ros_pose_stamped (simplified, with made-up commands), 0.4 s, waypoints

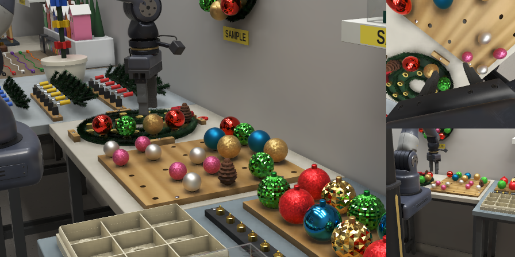R 427 6 92, 0 1 -100, -58 -82 -1, 62. Base. Camera -32 -1342 423, 37 89 -26, 92 -40 -4
pose: {position: {x: 0.4268, y: 0.0063, z: 0.0917}, orientation: {x: -0.953, y: 0.304, z: 0.001, w: 0.003}}
gripper: {position: 0.0616}
base: {forward: 0.0000, left: 0.0000, turn_left: 0.000}

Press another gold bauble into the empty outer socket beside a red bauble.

pose: {position: {x: 0.5122, y: -0.1361, z: 0.0886}, orientation: {x: -0.961, y: 0.276, z: 0.001, w: -0.001}}
base: {forward: -0.0002, left: 0.0000, turn_left: 0.000}
